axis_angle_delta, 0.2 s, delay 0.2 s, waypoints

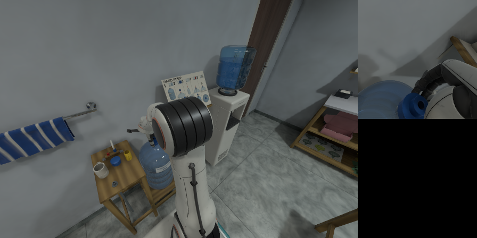R 606 -117 48, -1 0 -100, 79 -61 0, 58, tips 21 27 176, 34 107 178, 8 106 178, -14 61 80, -31 59 72. Base. Camera 11 103 698, 64 -48 -60, -60 -80 0

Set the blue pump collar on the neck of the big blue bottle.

position: 0.1 0.0 0.0; rotation: -0.02 0.00 -1.00 33.7; gripper: 4.4; thumb: 0.6 3.0 -0.6; index: -0.2 -1.6 -0.3; middle: 0.0 -1.1 -0.3; ring: 0.0 0.0 0.0; little: 0.1 -0.1 0.0
base: 0.0 -0.1 0.0
